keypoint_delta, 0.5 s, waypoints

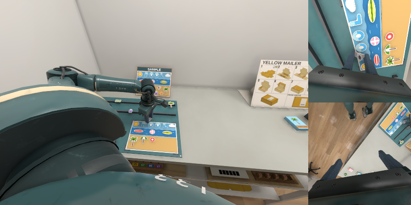R 328 43 124, 0 100 0, -71 0 71, 110. L -28 497 417, 0 100 0, -50 0 -87, 29. Base. Head 45 42. Camera 547, 0 67 74, 100 0 0

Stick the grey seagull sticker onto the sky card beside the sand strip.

R500500500 L558514410502501504498501496
